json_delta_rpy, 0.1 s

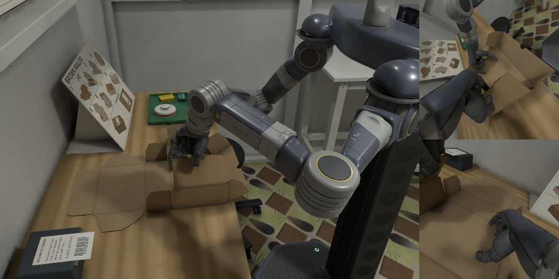R 515 -64 16, -3 35 -93, 100 9 1, 50, tips 19 2 124, 16 89 125, 6 44 73, -10 40 65, -22 39 58. L 510 88 121, 21 20 -96, 0 98 21, 0, tips 17 -38 105, 19 -52 109, 7 -45 62, -10 -43 56, -22 -42 51. Base. Camera 595 849 678, -14 -84 -53, -99 16 0

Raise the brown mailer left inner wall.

{"right": {"grip": 0.50}, "left": {"position": {"x": 0.2, "y": 4.9, "z": 0.5}, "rotation": {"roll": -0.6, "pitch": 0.0, "yaw": 0.1}, "thumb": {"thumb_x": -1.6, "thumb_y": 7.2, "thumb_z": 3.7}, "index": {"index_x": -2.0, "index_y": -7.6, "index_z": 6.6}}}
